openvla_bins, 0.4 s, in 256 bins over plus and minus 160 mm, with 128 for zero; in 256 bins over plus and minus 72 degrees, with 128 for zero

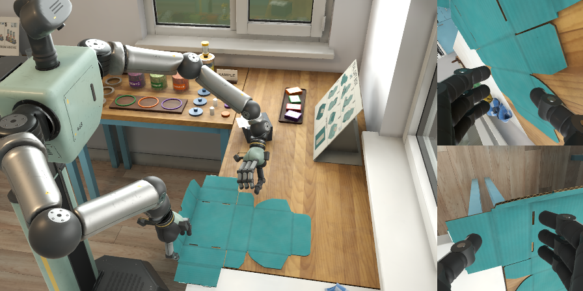R -123 302 1330, 20 63 75, 17 -78 60, 65, tips 0 -42 145, 23 41 147, 0 40 147, -23 40 147. L 120 150 1552, -16 93 -34, 60 37 71, 46, tips 0 33 145, 23 -31 147, 0 -31 146, -23 -31 146. Base. Camera 1913, -3 -80 -60

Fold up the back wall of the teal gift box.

130 149 136 134 139 138 133 128 128 128 128 128 128 128 128 128 128 128 128 128 128 128 128 128 128 93 128 128 128 128 128 128 128 128 128 128 128 128 128 128 128
